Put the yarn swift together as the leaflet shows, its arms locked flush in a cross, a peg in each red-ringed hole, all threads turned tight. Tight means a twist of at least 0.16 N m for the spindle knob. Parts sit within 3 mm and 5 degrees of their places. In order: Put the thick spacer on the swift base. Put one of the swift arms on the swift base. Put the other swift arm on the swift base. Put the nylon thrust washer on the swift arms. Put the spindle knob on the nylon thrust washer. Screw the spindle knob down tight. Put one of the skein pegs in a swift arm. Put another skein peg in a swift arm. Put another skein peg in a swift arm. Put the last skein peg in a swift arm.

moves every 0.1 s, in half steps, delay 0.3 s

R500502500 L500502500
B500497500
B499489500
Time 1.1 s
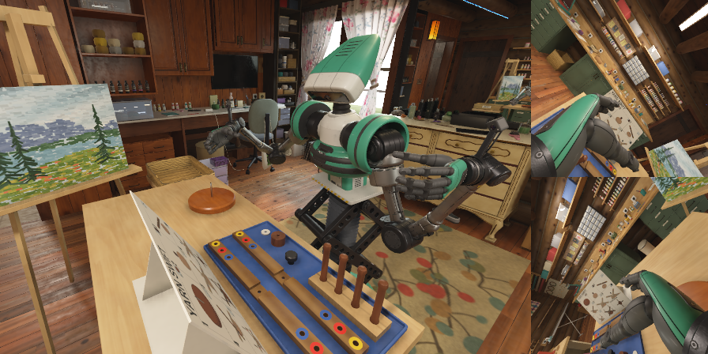C523 R461562488535504407408522466096t515488623i521606624m504606625r487607622l472604602e519608587 L572544376406495533533496594096t515512623i521394624m504394625r487393622l472396602e613623422

B497479499
B496469499
B495461498
B494454498
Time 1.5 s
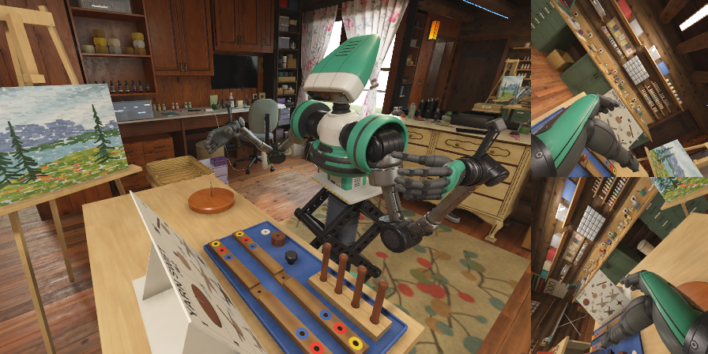C523 R461562490535504407408522466096t515488623i521606624m504606625r487607622l472604602e518608589 L572545378406494533533495594096t515512623i521394624m504394625r487393622l472396602e612623423

B493450498
B494448498
B494449498
B494452498
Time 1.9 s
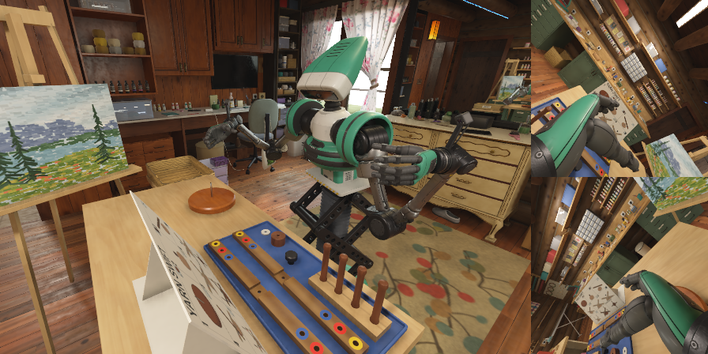C523 R456562509535504406408522467096t515488623i521606624m504606625r487607622l472604602e515608605 L567544396406495534534496594096t515512623i521394624m504394625r487393622l472396602e608623439

B494458499
B496466499
B497475499
B498486499
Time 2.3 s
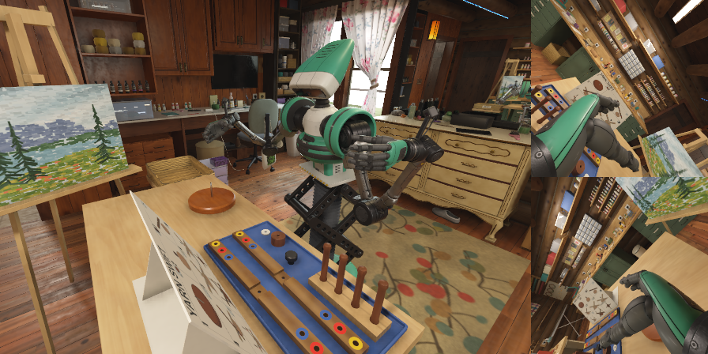C523 R450563531534503406408522467096t515488623i521606624m504606625r487607622l472604602e510608626 L560544417406495534535496594096t515512623i521394624m504394625r487393622l472396602e602623459

hold
hold
hold
hold
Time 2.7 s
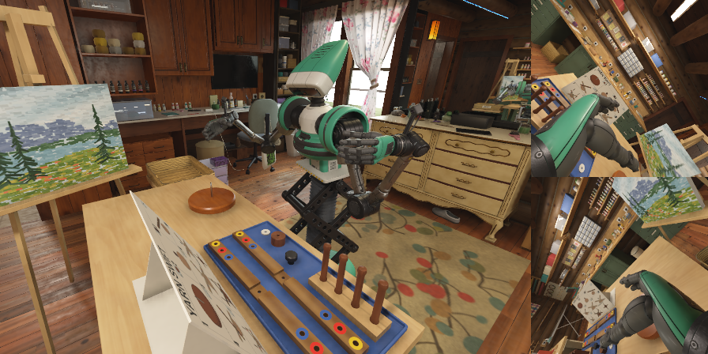C523 R448563540534503406408522467096t515488623i521606624m504606625r487607622l472604602e507608637 L558544426406495534535496594096t515512623i521394624m504394625r487393622l472396602e599623470

hold
hold
hold
hold
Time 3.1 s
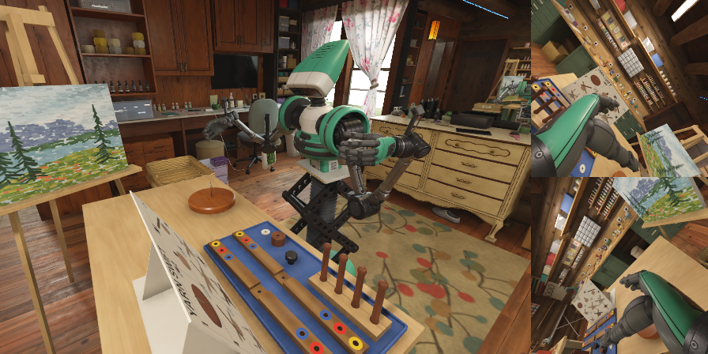C523 R449562539534504406408522467096t515488623i521606624m504606625r487607622l472604602e507608637 L558544425406495535535496594096t515512623i521394624m504394625r487393622l472396602e599623470

L496508500494502500500t500495501i500505501m500505500r500505500l500503502
L492512502488506498500t500490501i500510501m500511500r500511500l500508504
L486520500480510498500t500489501i500512501m500512500r500512500l500509504
L482526500472514499500t500494500m500506500r500506500l500505503
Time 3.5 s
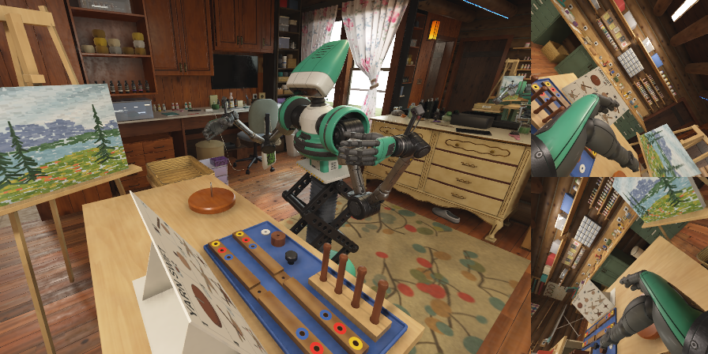C523 R449562539534504406408522467096t515488623i521606624m504606625r487607622l472604602e507608637 L558544425406495535535496594096t515512623i521394624m504394625r487393622l472396602e599623470

L478530499468516497500t500491501r500505500l500504502
L478532499466516497500t500498500m500502500r500502500l501503502
L480532500466516497500t500494500i500502500r500504500
L480532502466516497500t500484500i500509501m500505500
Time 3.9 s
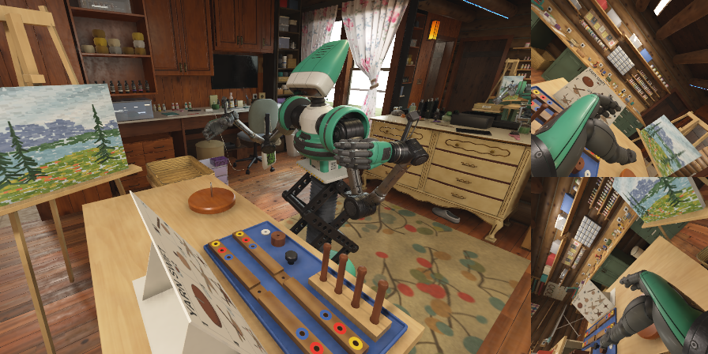C523 R449562539534504406408522467096t515488623i521606624m504606625r487607622l472604602e507608637 L555549426410502543543511590080t515501624i521407626m504405625r488405622l472404606e596624471

L480532502466516497500t499500500i500499500m500501500
L480532500466518497500t500491500i500505500m500504500
L480532500466518497500t500508499i500497499m500501500
L480532502466516497500
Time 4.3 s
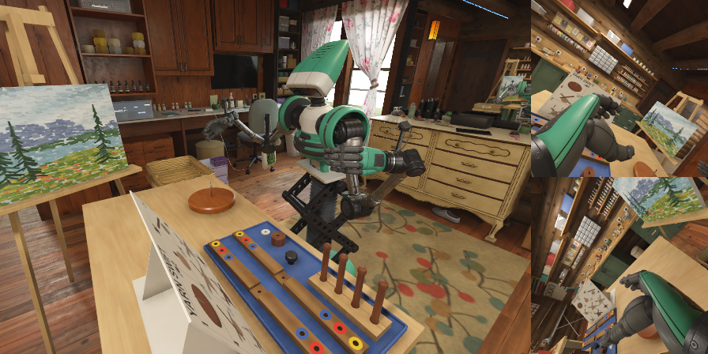C523 R449562539534504406408522467096t515488623i521606624m504606625r487607622l472604602e507608637 L551556426416516551554532578064t515489625i521412626m504409625r488409622l473407608e592625471

L480532502466516497500
L480532502466516497500e508494488
L480532502466516497500e522492489
L482534504466516497500e518492488
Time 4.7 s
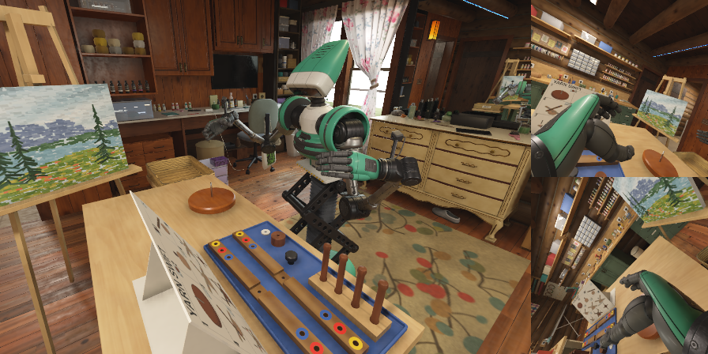C523 R449562539534504406408522467096t515488623i521606624m504606625r487607622l472604602e507608637 L547563427423531556563548560069t515494624i521410625m504410625r488409622l473407608e590624469

L482532504466516497500e514492486
L480532504466516497500e526490485
L480532504466516497500e526488485
L480532504468516497500e528488485
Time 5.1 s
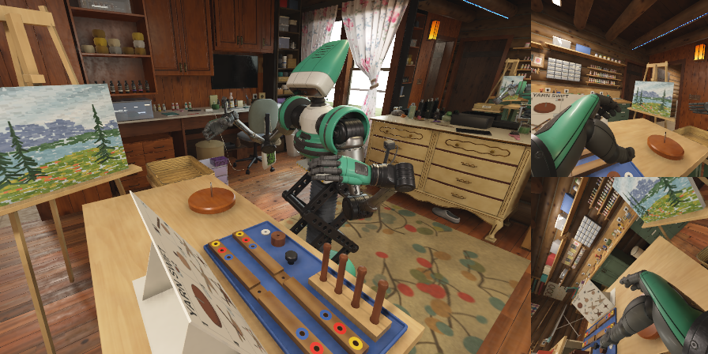C523 R449562539534504406408522467096t515488623i521606624m504606625r487607622l472604602e507608637 L543570427431546555570560538071t515496624i521410625m504410625r488409622l473407608e592623468

L480532504466518497500e530486483
L480532504466518497500e520488484
L482532504466516499500e514488486
L482532506466516499500e526484485
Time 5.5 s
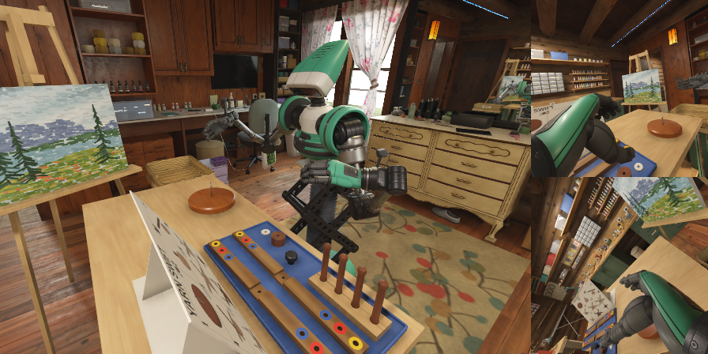C523 R449562539534504406408522467096t515488623i521606624m504606625r487607622l472604602e507608637 L539576428438561550575565514071t515496624i521410625m504410625r488409622l473407608e597622465

L480534508466516497500e524484483
L480534508466516497500
L480532506466516497500
L480532506466516497500
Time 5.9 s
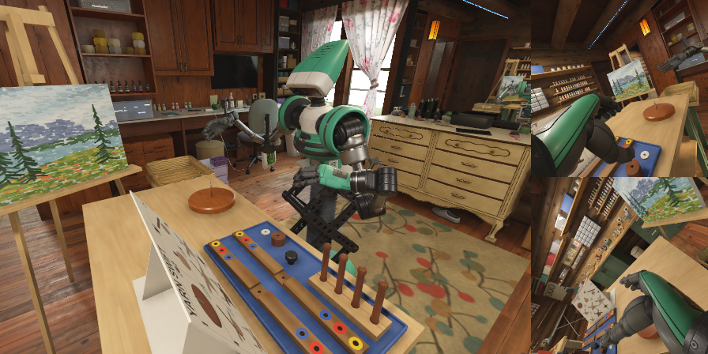C523 R449562539534504406408522467096t515488623i521606624m504606625r487607622l472604602e507608637 L535583429445573541576564487071t515496624i521410625m504410625r488409622l473407608e602619463

L480532506466516497500e522482483
L482532508466518499500e530478483
L482534508466518499500
L482534506466516497500
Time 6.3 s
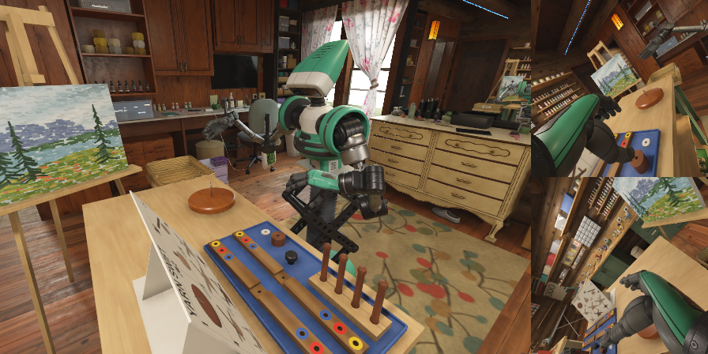C523 R448562539534504406408522467096t515488623i521606624m504606625r487607622l472604602e507608637 L531591430451583527574556463071t515496624i521410625m504410625r488409622l473407608e603618461

L480534506466516497500
L480534508466516497500
L482534506466516499500
L484534504466518499500
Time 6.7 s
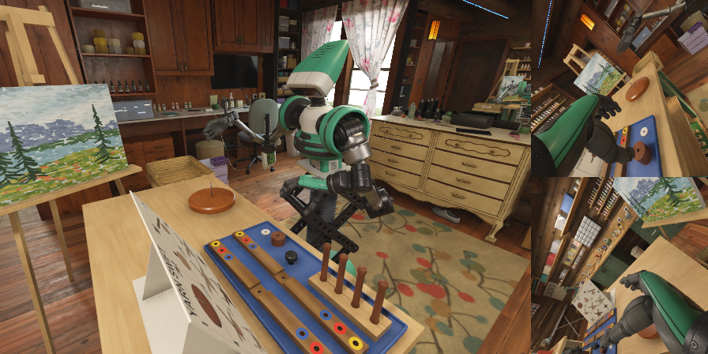C523 R449562539534504406408522467096t515488623i521606624m504606625r487607622l472604602e507608637 L527598431455589512569543441071t515496624i521410625m504410625r488409622l473407608e607615459

L484534504466518497500
L482534504468516497500
L482534502468516499500
L486532498470516499500
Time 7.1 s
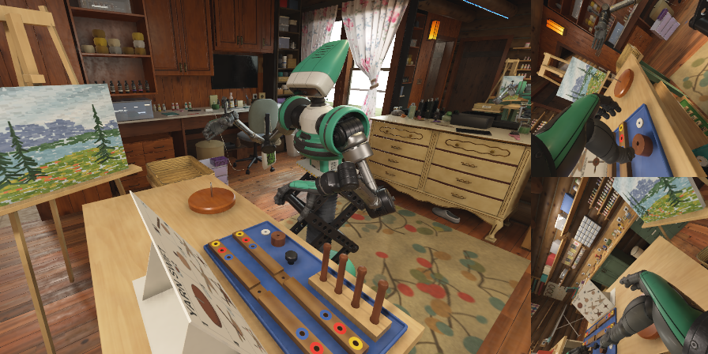C523 R449562539534504406408522467096t515488623i521606624m504606625r487607622l472604602e507608637 L523605431457590495560525424071t515496624i521410625m504410625r488409622l473407608e607614458

L490526498476512499500
L492518498484508498500
L496510500490504500500
hold
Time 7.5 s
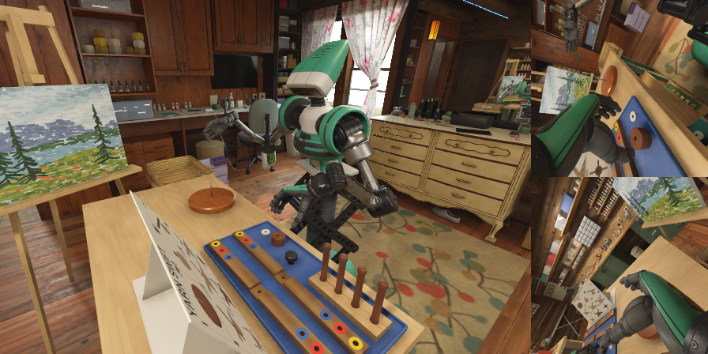C523 R449562539534504406408522467096t515488623i521606624m504606625r487607622l472604602e507608637 L520611431457588480551505414071t515496624i521410625m504410625r488409622l473407608e609613457

L500502500500500500500
hold
L500504498t500496500i500503500m500503500r500503500l500505501
L498514494t500495500i500502500m500501500r500505500
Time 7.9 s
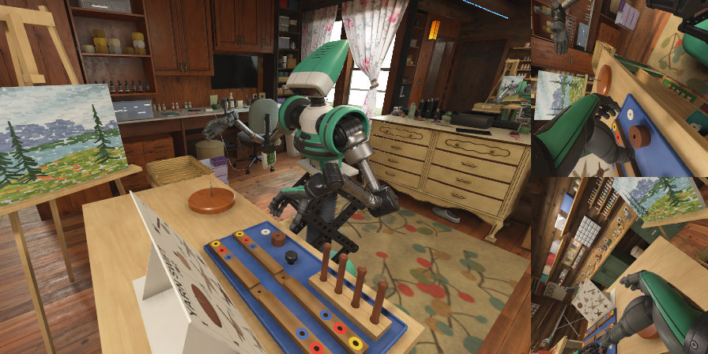C523 R449562539534504406408522467096t515488623i521606624m504606625r487607622l472604602e507608637 L519613431456586475549500413071t515496624i521410625m504410625r488409622l473407608e609612457

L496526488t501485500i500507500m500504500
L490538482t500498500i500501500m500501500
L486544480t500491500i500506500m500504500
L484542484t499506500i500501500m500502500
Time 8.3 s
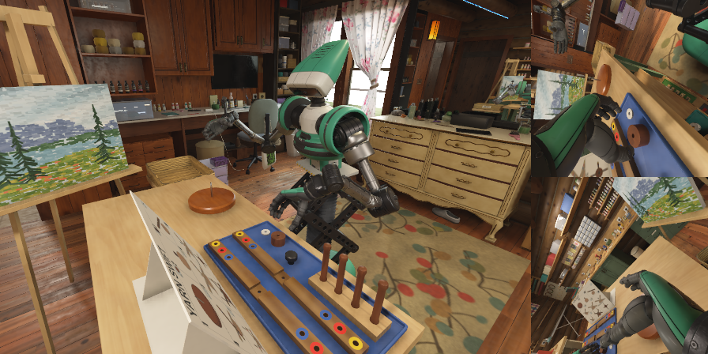C523 R449562539534504406408522467096t515488623i521606624m504606625r487607622l472604602e507608637 L519614430456587476549500413066t515492624i521412625m504412625r488413622l473412609e609612457

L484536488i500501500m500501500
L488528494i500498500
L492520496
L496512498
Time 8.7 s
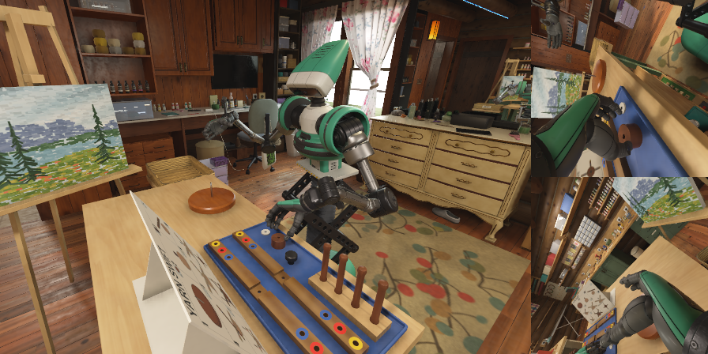C523 R449562539534504406408522467096t515488623i521606624m504606625r487607622l472604602e507608637 L516622426456587476549500413057t515488624i521416625m504415625r488414622l473413609e608613457

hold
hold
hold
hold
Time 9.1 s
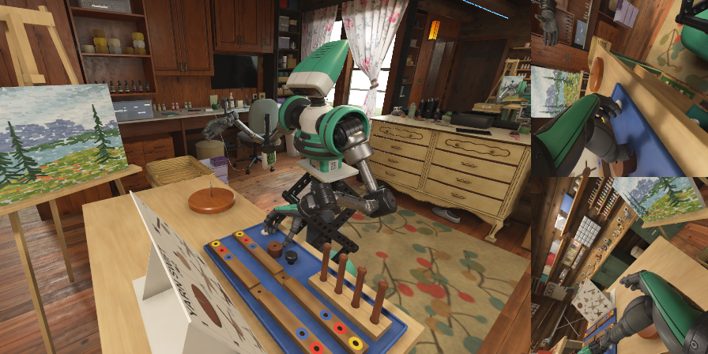C523 R449562539534504406408522467096t515488623i521606624m504606625r487607622l472604602e507608637 L514626425456587476549500413062t514492624i521415625m504415625r488414622l473413609e607613457

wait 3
L506488504t501505500i500495500m500495500r500495500l500495499
L512472508
L520458512
L524454515t500502500
L522458513
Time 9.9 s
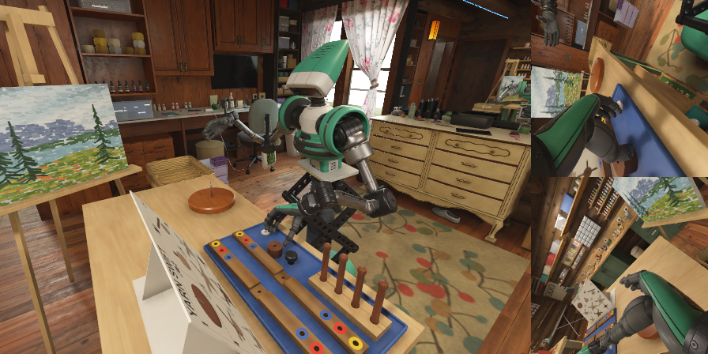C523 R449562539534504406408522467096t515488623i521606624m504606625r487607622l472604602e507608637 L515624426456586476549500413067t515494624i521412625m504412625r488412622l473409608e608613457

L518466512
L510482506
hold
L500502500
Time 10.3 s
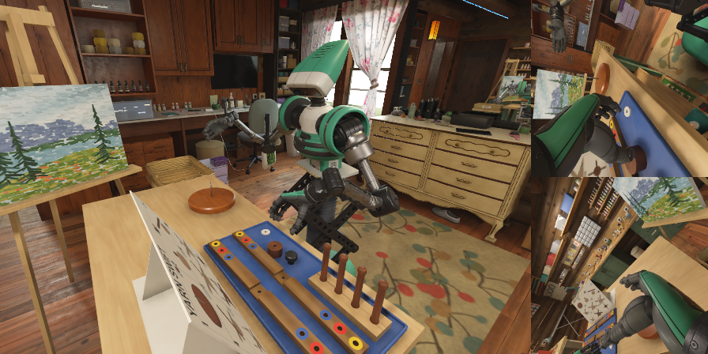C523 R449562539534504406408522467096t515488623i521606624m504606625r487607622l472604602e507608637 L519614429456586476549500413072t515497624i521410625m504410625r488409622l473408608e610612457

hold
L500502498t500496500i500503500m500503500r500503500l500505501
L496504484500506500500i500502500m500501500r500505500
L489508466500516500500t500486500i500507500m500504500
L485514448498526500500t500497500i500503500m500503500
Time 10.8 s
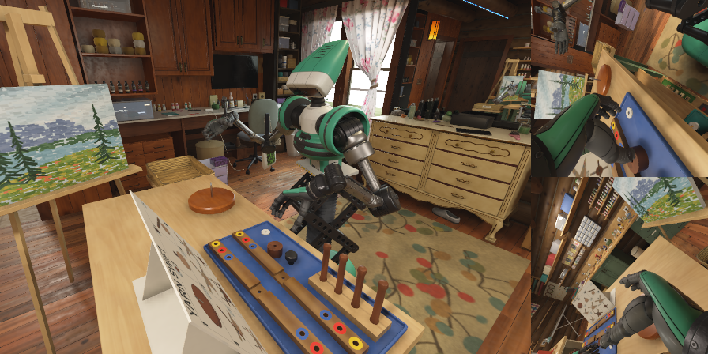C523 R449562539534504406408522467096t515488623i521606624m504606625r487607622l472604602e507608637 L520613429456587476549500413072t515497624i521410625m504410625r488409622l473408608e610612457

L485520438498530500500t500490500i500506500m500504500
L483528438500530500500t500504500i500499500m500501500
L481532444500528500500i500499500
L477538465500518500500
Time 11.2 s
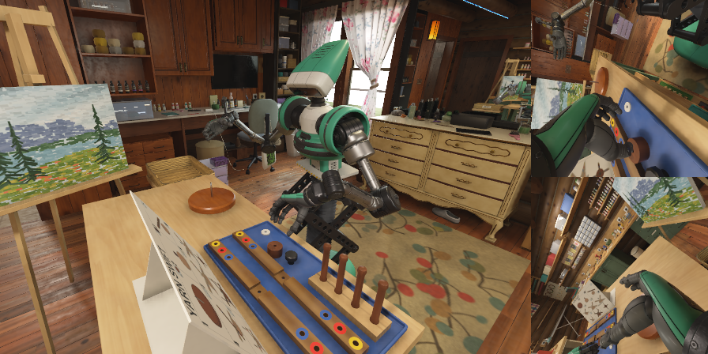C523 R449562539534504406408522467096t515488623i521606624m504606625r487607622l472604602e507608637 L518615422453586481536500407059t515488624i521415625m504414625r488414622l473413609e607609451

L478542485
L482536496
L488524498
L494512500498500500500
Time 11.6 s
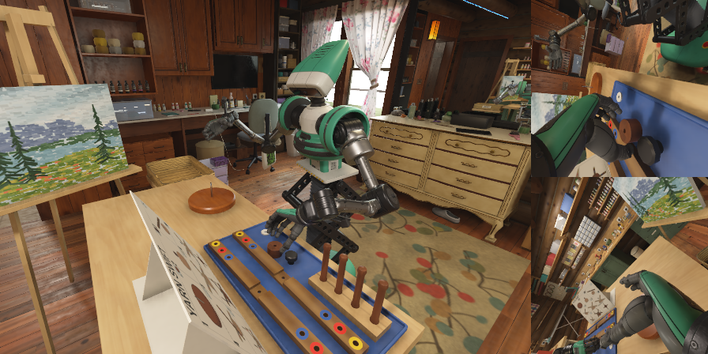C523 R449562539534504406408522467096t515488623i521606624m504606625r487607622l472604602e507608637 L513621412451587490520501402061t515491624i521415625m504414625r488414622l473413609e599603442

hold
hold
hold
Lt500494500i500506500m500506500r500506500l500506500
